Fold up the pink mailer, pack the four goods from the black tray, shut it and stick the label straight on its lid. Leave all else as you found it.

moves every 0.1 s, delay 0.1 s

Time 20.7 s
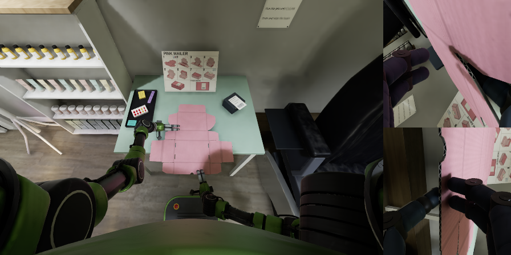C560 R511733303480534592493406534005t500488645i512510646m488510646e587649232 L472722377592534517462576553039t500529646i512473646m488473646e438647284 E500560

Rt500482500i500518501m500518501
Rt500486501 Lt500499499
hold
Rm500504500
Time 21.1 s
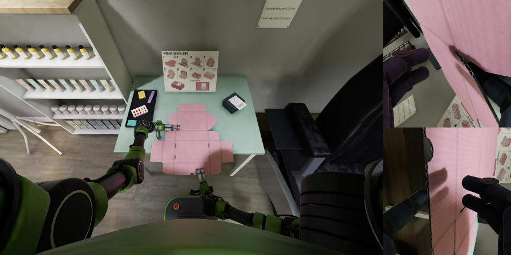C560 R511733303480534592493406534038t500472646i512527647m488526647e587649231 L472722377592534517462576553038t500528645i512473646m488473646e438647284 E500560

Rt500499500
R500500498
R500500492
R501499485
R501499480500499500500 Lt500501501
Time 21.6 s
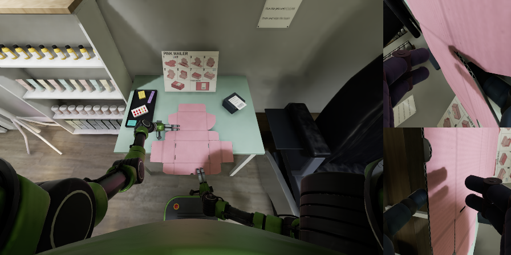C560 R511733303480534592493406534040t500471646i512528647m488528647e587649232 L472722377592534517462576553038t500528645i512473646m488473646e438647284 E500560

R501497479500498499500
R503490484499495498500
R505482490497491496500
R507476498495486494500
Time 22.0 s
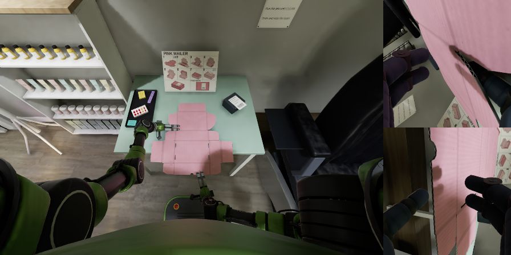C560 R511732297479535591492406534040t500471646i512528647m488528647e591648236 L472722377592534517462576553040t500529646i512473646m488473646e438647284 E500560

R508473505493481492500
R507475513493479492500
R505479520493478492500
R503483526493478492500
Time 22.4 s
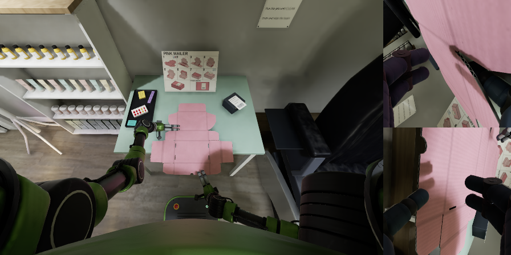C560 R514725299465545582476411538040t500471646i512528647m488528647e593643218 L472722377592534517462576553040t500530646i512473646m488473646e438647284 E500560

R501487533493476492500 Lt500499499
R499490540492474491500
R496493548491470491500
R494495554491468490500
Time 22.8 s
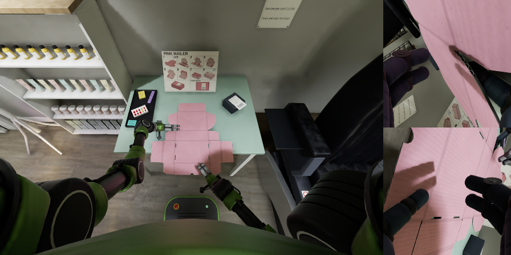C560 R514721307452554569461416538040t500471646i512528647m488528647e579645209 L472722377592534517462576553039t500529645i512473646m488473646e438647284 E500560

R492497557490466489500
R489499559490466489500
R485500558490466489500
R482501555490466489500
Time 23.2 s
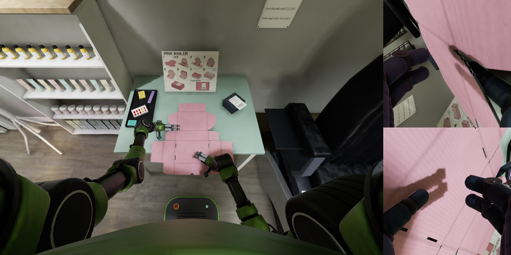C560 R511721324439566544440425528040t500471646i512528647m488528647e561654224 L472722377592534517462576553039t500529645i512473646m488473646e438647284 E500560

R480503548491468490500 Lt500500501
R479504540492471491500
R483507527494477493500
R488509516496484495500
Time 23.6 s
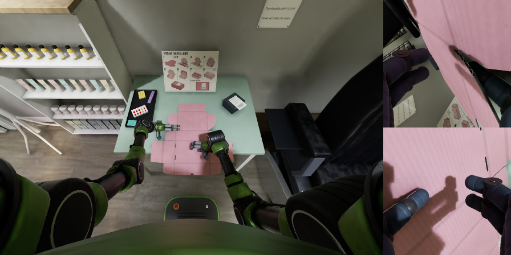C560 R505723339436575514425435511040t500471646i512528647m488528647e552656252 L472722377592535517462576553039t500529646i512473646m488473646e438647283 E500560

R494512507
R497513503
R499511501500499499500
hold
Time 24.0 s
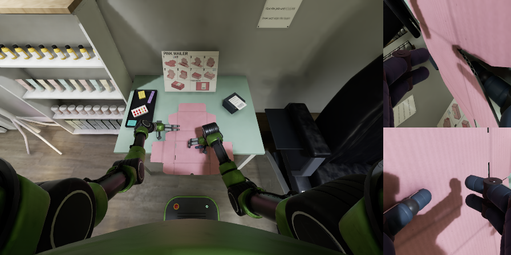C560 R502725344438579502421438503036t500474644i512528647m488528647e549654262 L472722377592534517462576553041t500530646i512473646m488473646e438647283 E500560

R498506499t500493502 Lt500498499
R498505499t500491503 Lt500497499
Rt500490503
Rt500488503 Lt500496499
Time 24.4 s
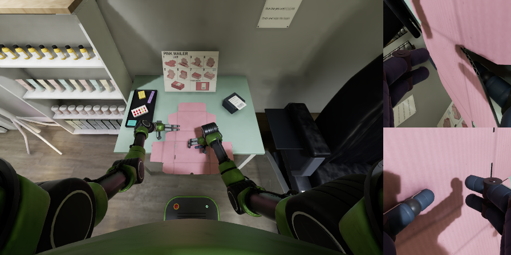C560 R502727344439579502421439502034t500477644i512528647m488528647e548654263 L472723377592534517462576553042t500532646i512473646m488473646e438647284 E500560

Rt500487503 Lt500495499
Rt500486503
Rt500485504 Lt500495499
Rt500484504 Lt500495499
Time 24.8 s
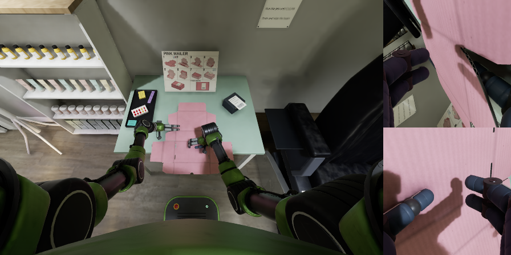C560 R502726344439579502421439502034t500476644i512528647m488528647e548654263 L472722377592534517462576553041t500531646i512473646m488473646e438647284 E500560

Rt500483503 Lt500495499
Rt500483503 Lt500495499
Rt500482503 L501498499500501499500t500495499
Rt500481503 L504495498501501496500t500495499
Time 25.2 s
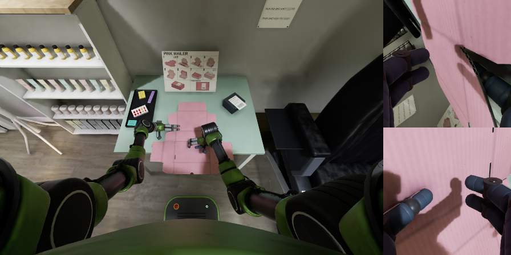C560 R502726344439579502421439502036t500475645i512528647m488528647e548654263 L472722377592534517462576553040t500530645i512473646m488473646e438647284 E500560

L506489496501502493500
Rt500480503 L505482492502502491500t500495499
Rt500479502 L502475488502504491500
L500472483503506492500
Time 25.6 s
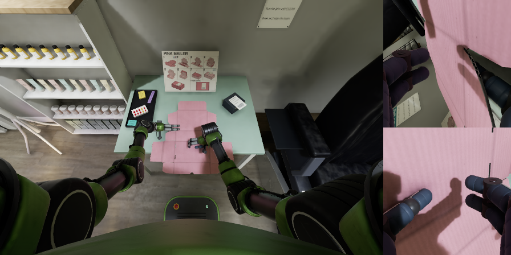C560 R502726344439579502421439502036t500475645i512528647m488528647e548654263 L473720376594529516467577554040t500530645i512472646m488473646e438647284 E500560

Rt500478502 L499471479504507495500t500495499
Rt500478502 L500473476506507498500
Rt500478502 L501476473509507501500
Rt500477502 L501479470513505503500t500495499
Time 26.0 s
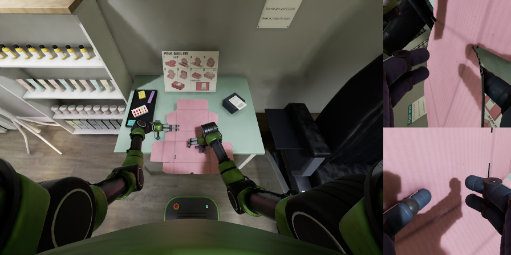C560 R502726345439579502421439502037t500473645i512528647m488528647e548654264 L473710370597523510476576560039t500529645i512472646m488472646e438651274 E500560

L502483467516504505500
Rt500476502 L502487465518504507500
L502490467517503507500
Rt500476502 L502494476512502505500
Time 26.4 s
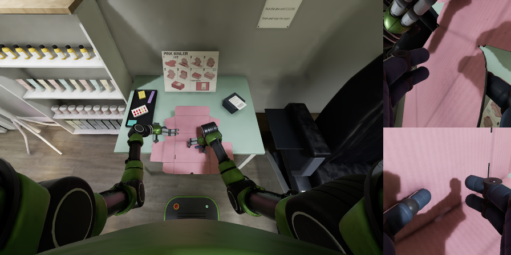C560 R502726345439579502421439502038t500473645i512528647m488528647e548654264 L473706361596526510475565571039t500529645i512472646m488472646e440654262 E500560

Rt500475502 L501497489505501502500t500496500
L500501509495499497500
L500506526487498494500
Rt500475502 L499512537481497491500t500498500
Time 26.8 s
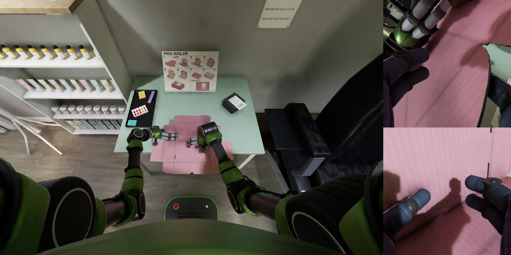C560 R501726345439579502421439502038t500472645i512528647m488528647e548654264 L473705358595528510474560576037t500527645i512472646m488472646e441655259 E500560

Rt500474501 L500518541479496491500t500499500
L500522537482494494500t500501500
L501524531487493498500
Rt500474501 L500522521493494501500t500501500
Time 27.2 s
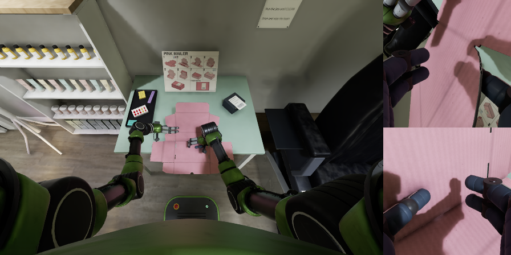C560 R502726345439579502421439502038t500472645i512528647m488528647e548654264 L473709368597521509478575562036t500526645i512472646m488472646e438651274 E500560

Rt500473501 L498519512496496503500t500501500
L492516500498499506500t500501500
L485515490499503508500t500501500
L478516482499506510500t500501500
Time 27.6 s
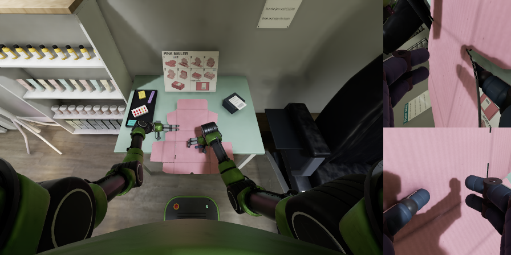C560 R501726345439579502421439502039t500472645i512528647m488528647e548654264 L472716373596525512473578556038t500528645i512472646m488472646e437649281 E500560

L475517478499507511500
Rt500473501 L474517477499508511500
L476515477499507510500
L481508480499506508500
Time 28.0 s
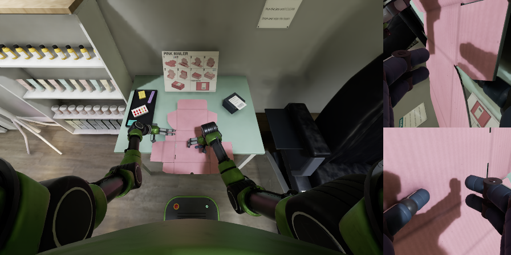C560 R501726345439579502421439502039t500472645i512528647m488528647e548654264 L464722366593535505468575558039t500529645i512472646m488472646e436649279 E500560

L487500482
Rt500472502 L494489482500502503500
L500482480
L507478478500499500500
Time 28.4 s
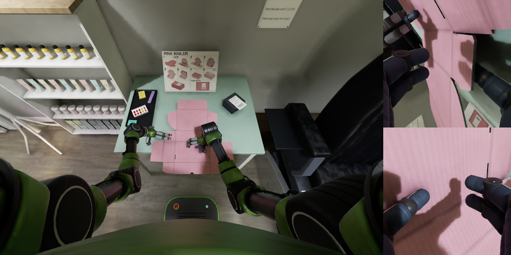C560 R501726345439579502421439502039t500471645i512528647m488528647e548654264 L460722360591541501466574558040t500530646i512472646m488472646e437652272 E500560

Rt500472501 L513477477500496500500
L521480479500491500500
L527483482500487500500
L532488486500485499500
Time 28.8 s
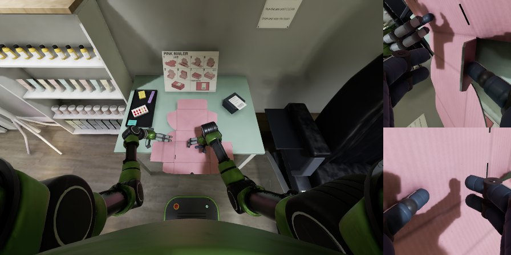C560 R501725345439579502421439502040t500471646i512528647m488528647e548654264 L463716354591541505464574557040t500530646i512472646m488472646e440654262 E500560

L535492490500484499500t500498500
L536498493500484499500
L536504497500484499500
L535509501500484499500
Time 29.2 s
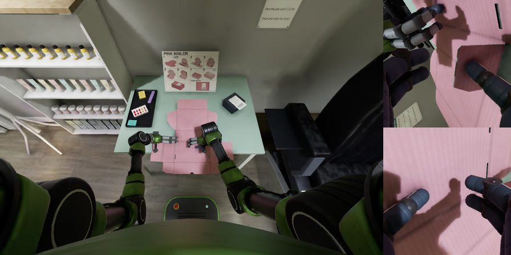C560 R501725345439579502421439502040t500471646i512528647m488528647e548654264 L474713351588541522454574549039t500529646i512472646m488472646e444656247 E500560

L533513505500484500500
L529518509500485500500
L524519511500486500500
L516515508
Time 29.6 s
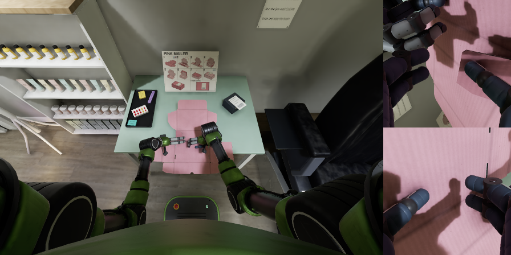C560 R501725345439579502421439502040t500471646i512528647m488528647e548654265 L484717353584541536446574540039t500528646i512472646m488472646e444656244 E500560

L507506504501496500500
Rt500471501 L495494496500504500500t500500499
Rm500505501 L484485490500511500500i500497501
L473480489500516500500t500501500
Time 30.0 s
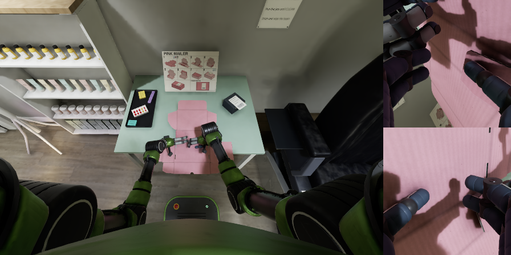C560 R501725345439579502421439502038t500471646i512528647m488525646e548654264 L486719354582541541444574538037t500528645i512474646m488472646e444656244 E500560

Rm500502500 L465481492500518500500i500499500
Rm500500499 L462486498501519500500
Rm500499500 L462491502500518500500
Rt500471500 L469495501499512500500
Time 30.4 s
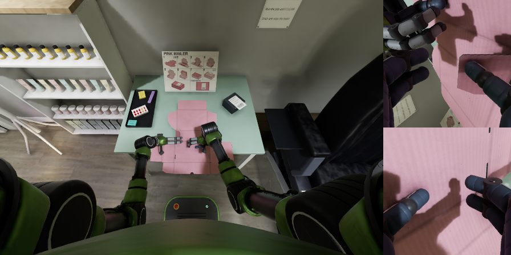C560 R501725345439579502421439502040t500471646i512528647m488528646e548654265 L475713351588541523453574548039t500529645i512472647m488472646e444656248 E500560

L478496496497505501500
L487495484494495503500
L493492472492486504500
L500491457490477505500
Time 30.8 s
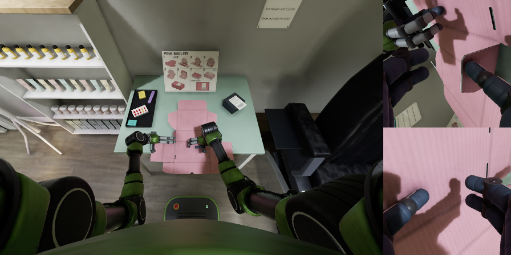C560 R501725345439579502421439502040t500471645i512528647m488528647e548654264 L468712349589542517455575549039t500529645i512472647m488472646e443656249 E500560

L505490445489472504500
L510491436489470503500
L514493431490470501500
L519497429492471499500
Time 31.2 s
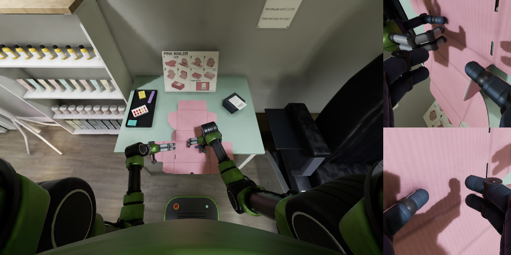C560 R501725345439579502421439502040t500471645i512528647m488528647e548654265 L468709332578550537440577522039t500529645i512472646m488472646e447652220 E500560

L521500431493473498500
L522504436495476496500
Rt500472501 L521507443496479494500
L519511450497481492500
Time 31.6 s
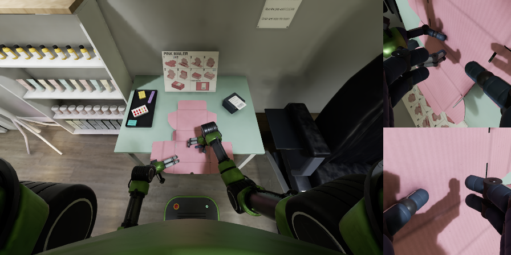C560 R501725345439579502421439502040t500470645i512528647m488528647e548654265 L475710311565552555438579499039t500529645i512472646m488472646e434642198 E500560

L517514458498484491500
L516516464498486490500
L515520470499487489500
L514525476499487486500
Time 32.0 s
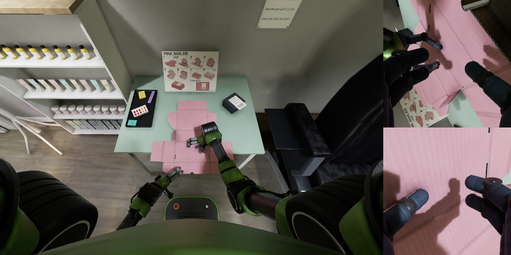C560 R501725346439579502421439502040t500470645i512528647m488528647e548654265 L480713299560549564446583488039t500529645i512472646m488472646e416638198 E500560

L511531483499488484500
Rt500473501 L507537493498490481500
L503538501497493481500
L500534508498495484500
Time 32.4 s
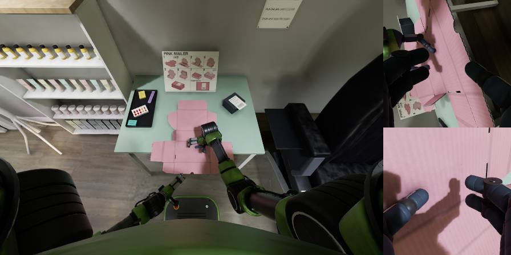C560 R502725345439579502421439502040t500470645i512528647m488528647e549654264 L483724292559538571465591480039t500529645i512472646m488472646e404639209 E500560

L498528512499496486500
L497520514500497490500
hold
L499505507
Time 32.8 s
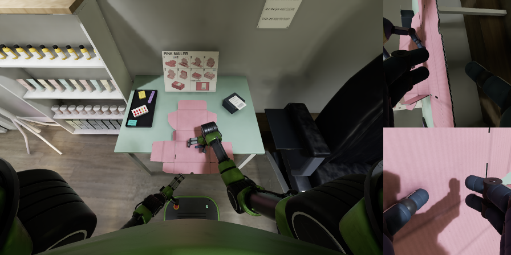C560 R501725346439579502421439502040t500470645i512528647m488528647e548654265 L482732296561530574480595478039t500529645i512472646m488472646e419642203 E500560

L500502503500500499500
hold
hold
hold
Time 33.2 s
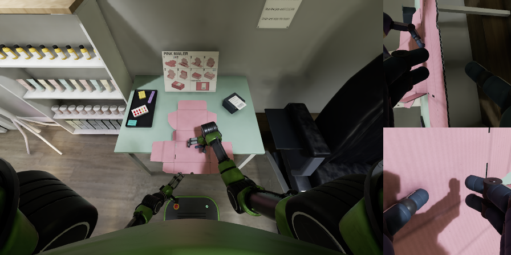C560 R501725345439579502421439502040t500470645i512528647m488528647e548654265 L482733296561529574481596478039t500529645i512472646m488472646e421643203 E500560

Rt500474501
L501500507
L500500518
L499500527
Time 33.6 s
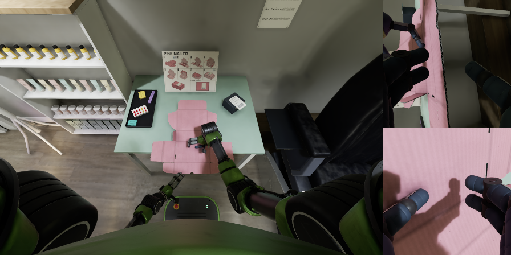C560 R501725345439579502421439502040t500470645i512528647m488528647e548654265 L482733297561529574481596478039t500529645i512472646m488472646e422643203 E500560

L499500532500501500500
L499498529
L500495521
L500489511499501501500
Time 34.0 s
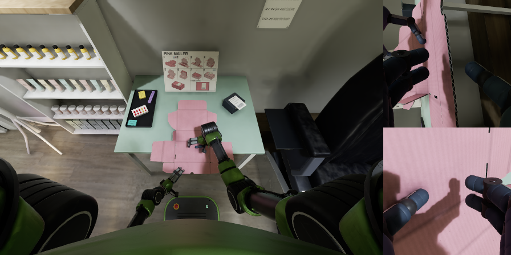C560 R501725345439579502421439502040t500471645i512528647m488528647e548654265 L481733306561529573481596478039t500529645i512472646m488472646e433646205 E500560

L501480504497500502500
L501473502495500504500
L503467505494500505500
L502466511493500506500
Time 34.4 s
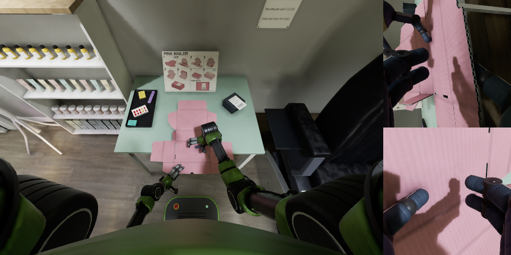C560 R501725345439579502421439502040t500471645i512528647m488528647e548654265 L482727307561533572479594475041t500531646i512472646m488472646e432645202 E500560

L502466518495500505500
L502469524496499504500t500494499
L503473530t500491499
Rt500475502 L504479534497499500500t500490498
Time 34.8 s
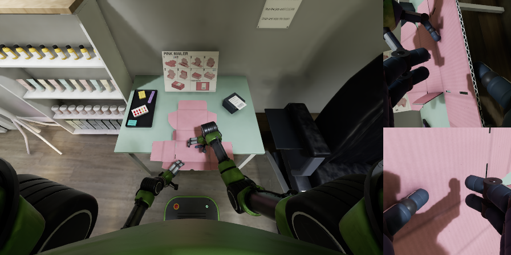C560 R501725346439579502421439502040t500470645i512528647m488528647e548654265 L482717312559541570474591469046t500536646i512472646m488472646e432645203 E500560

L504485538494497498500t500489498
L504491540490495496500t500488498
L504497541487494495500t500489498
L504504540486494496500
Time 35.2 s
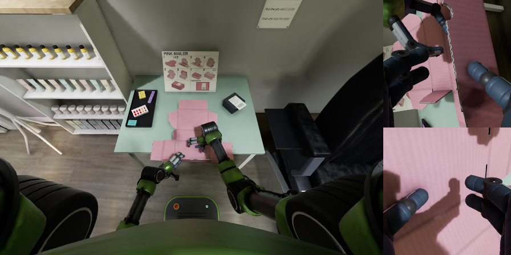C560 R501725346439579503421439502041t500470646i512528647m488528647e548654265 L482713321558544569476590463042t500531645i512472646m488472646e435648209 E500560

L504510538486494499500t500493499
L504512530489496500500t500496500
Rt500476501 L503509520t500499500
Lt500502501
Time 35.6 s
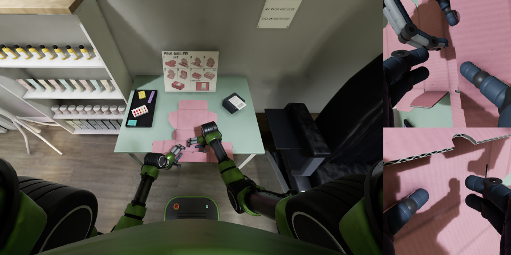C560 R501725346439579502421439502040t500471646i512528647m488528647e548654265 L483716332555553565481583447033t500522644i512472646m488472646e440654224 E500560

Lt500503501
Lt500505502
Lt500506502
Lt500507502
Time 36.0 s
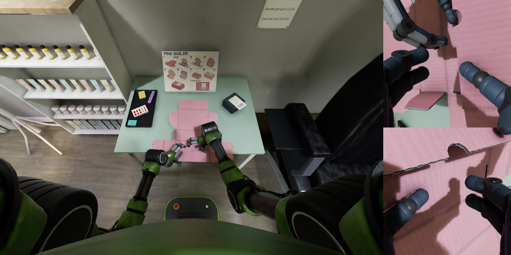C560 R501725346439579503421439502040t500470646i512528647m488528647e548654265 L483716334554555564481582446033t500523644i512472646m488472646e440654225 E500560

Lt500508502
Lt500509502
Lt500509503
Rt500477500 Lt500510503
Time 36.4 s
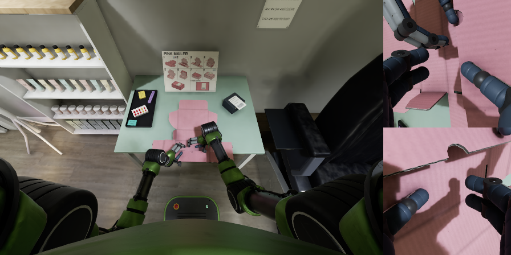C560 R501725346439579503421439502040t500470646i512528647m488528647e548654265 L483716334554555564481582446035t500524644i512472646m488472646e440654225 E500560

Lt500511503
L501501497503501500500t500511502
L500495486507502500500t500512502
L499492473512504500500t500512502
